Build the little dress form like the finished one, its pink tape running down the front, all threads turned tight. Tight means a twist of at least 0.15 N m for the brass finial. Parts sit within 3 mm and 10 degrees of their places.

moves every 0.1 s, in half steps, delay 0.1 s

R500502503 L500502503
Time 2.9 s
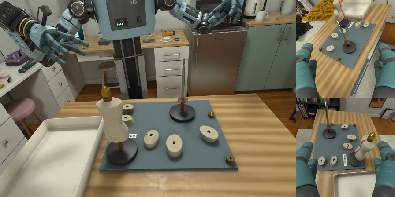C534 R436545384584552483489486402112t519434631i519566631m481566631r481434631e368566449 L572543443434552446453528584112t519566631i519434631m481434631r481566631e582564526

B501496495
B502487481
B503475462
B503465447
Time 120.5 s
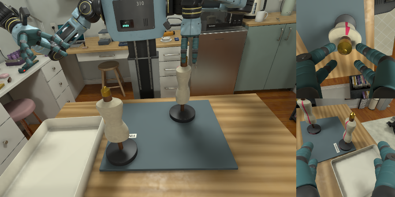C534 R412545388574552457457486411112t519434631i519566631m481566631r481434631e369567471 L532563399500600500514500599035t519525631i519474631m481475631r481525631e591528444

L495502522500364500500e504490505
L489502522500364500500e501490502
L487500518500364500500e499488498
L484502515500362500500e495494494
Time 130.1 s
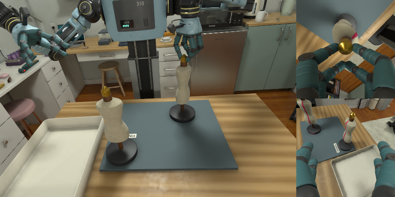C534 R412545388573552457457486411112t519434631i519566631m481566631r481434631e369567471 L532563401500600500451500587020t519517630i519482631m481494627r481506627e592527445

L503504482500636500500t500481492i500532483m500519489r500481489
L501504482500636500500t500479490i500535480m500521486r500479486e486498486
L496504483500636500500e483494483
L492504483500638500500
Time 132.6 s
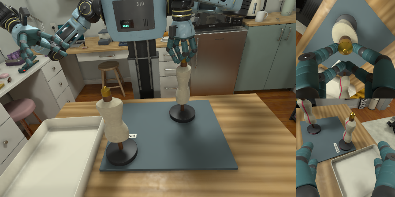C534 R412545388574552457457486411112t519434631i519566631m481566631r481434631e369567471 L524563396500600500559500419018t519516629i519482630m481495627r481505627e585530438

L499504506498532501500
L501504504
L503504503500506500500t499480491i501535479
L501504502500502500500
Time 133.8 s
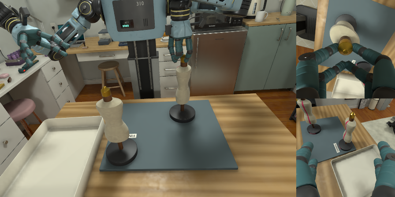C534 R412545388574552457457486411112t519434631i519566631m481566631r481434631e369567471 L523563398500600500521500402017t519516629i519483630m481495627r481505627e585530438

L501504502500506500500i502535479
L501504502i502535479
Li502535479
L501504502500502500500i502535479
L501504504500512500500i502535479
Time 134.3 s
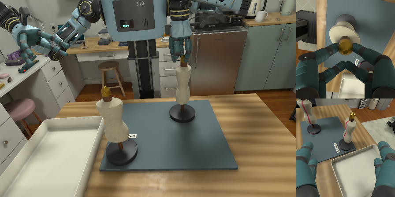C534 R412545388574552457457486411112t519434631i519566631m481566631r481434631e369567471 L523563398500600500514500401017t519516629i519483630m481495627r481505627e585530438

L501504504500522500500i502535479
L501504504498520501500i502535479
Lt499481492i502535479
Li502535479
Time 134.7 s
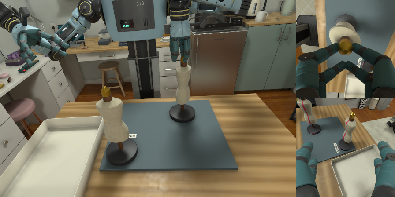C534 R412545388574552457457486411112t519434631i519566631m481566631r481434631e369567471 L523563399500600500504500400017t519516629i519483630m481495627r481505627e585530438

L501504502500502500500i502535479
Li502535479
Lt499485494i502527486m500516490r500484490
Lt500495498i501510496m500506497r500494497
Lt500501500i500499500m500499500r500501500
Lt500503500i500497500m500497500r500503500
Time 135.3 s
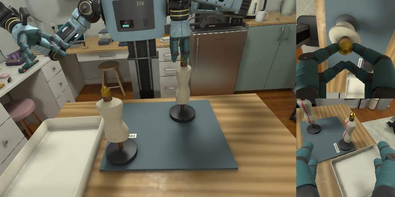C534 R412545388574552457457486411112t519434631i519566631m481566631r481434631e369567471 L523563399500600500503500400019t519517629i519482630m481494627r481506627e585530438

Lt500505500i500495500m500495500r500505500
Lt499509501i500492500m500486502r500514502
Lt499507501i500492500m500485503r500515503
Lt499503501i500497500m500487503r500513503
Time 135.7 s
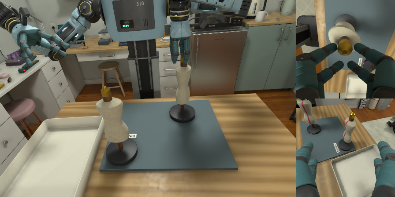C534 R412545388574552457457486411112t519434631i519566631m481566631r481434631e369567471 L523564399500600500503500400032t519524630i519476630m481486628r481514628e585530438

Lm500492502r500508502
Lt500500501i500501501m500495502r500505502
Lm500497501r500503501
hold
hold
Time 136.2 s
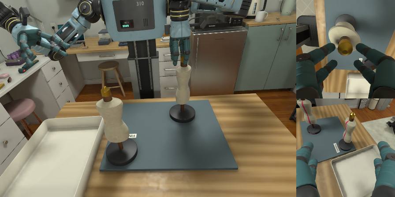C534 R412545388574552457457486411112t519434631i519566631m481566631r481434631e369567471 L523564399500600500503500400036t519526631i519474631m481475631r481525631e585530438

Re499494493 L503476503m500499500r500501500e497478497
L501452507e496456498
L505432529e506434511
L510426554e515438522
L516434577e526454533
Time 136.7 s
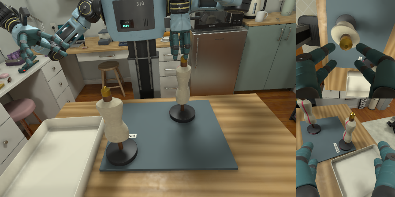C534 R412545388574552457457486411112t519434631i519566631m481566631r481434631e369567471 L523557400500600500503500400036t519526631i519474631m481474631r481526631e585524439

L516446587e529460539
L517458581e523466535
L514468568
L508482545
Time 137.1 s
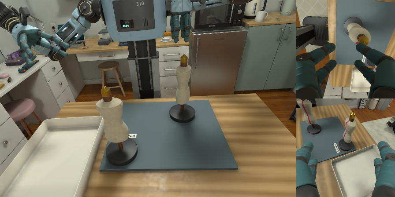C534 R412545389574552457457486411112t519434631i519566631m481566631r481434631e369567471 L525546413500600499503499400036t519526631i519474631m481474631r481526631e591517445

hold
hold
hold
L501502502
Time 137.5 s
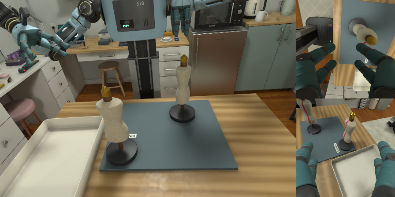C534 R412545388574552457457486411112t519434631i519566631m481566631r481434631e369567471 L526544418500600500503500400036t519526631i519474631m481474631r481526631e592516448

hold
hold
hold
hold
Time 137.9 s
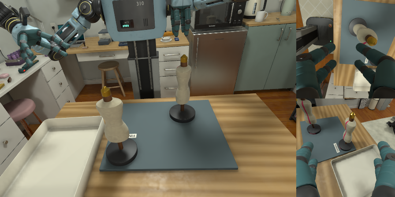C534 R412545388574552457457486411112t519434631i519566631m481566631r481434631e369567471 L526544418500600500503500400036t519526631i519474631m481474631r481526631e592516448

hold
hold
hold
hold
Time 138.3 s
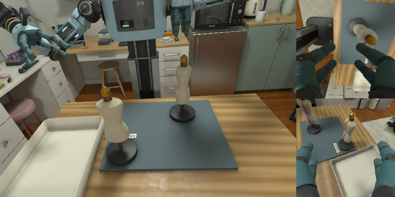C534 R412545388574552457457486411112t519434631i519566631m481566631r481434631e369567471 L526544418500600500503500400036t519526631i519474631m481474631r481526631e592516448

done
